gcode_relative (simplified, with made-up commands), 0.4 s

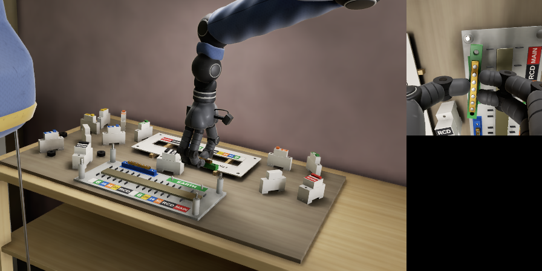R 587 -360 95, 0 -1 -100, -98 20 0, 9, tips 0 -17 158, 15 15 159, -15 15 159. Base. Camera -532 -772 598, 89 32 -33, 37 -93 8

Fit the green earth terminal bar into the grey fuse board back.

G91 G1 X2.6 Y28.9 Z-43.5 A0.0 B-0.2 C6.2 S0.0
M100 (base) -0.1 -0.1 -0.1
